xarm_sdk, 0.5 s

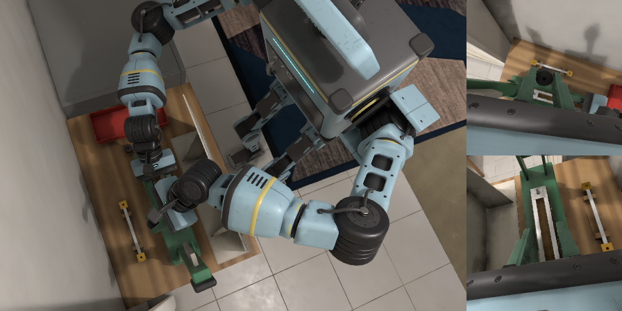R 540 46 112, 13 70 -70, 98 -20 -1, 38. L 608 128 290, 54 -3 -84, -10 -99 -2, 25. Base. Camera 637 288 1264, -27 -19 -94, -83 55 12
right.set_servo_cartesian([540.4, 45.7, 112.2, -179.2, -45.7, 78.1])
right.set_gripper_position(295)
left.set_servo_cartesian([608.0, 127.6, 290.2, -178.3, -32.9, -6.8])
left.set_gripper_position(195)
base.move(0.0, 0.0, 0.0)

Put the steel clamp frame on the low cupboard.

right.set_servo_cartesian([541.0, 45.8, 95.6, -179.4, -45.7, 78.2])
left.set_servo_cartesian([608.0, 127.4, 290.9, -178.3, -32.9, -6.8])
left.set_gripper_position(2)
base.move(-0.1, 0.0, 0.0)
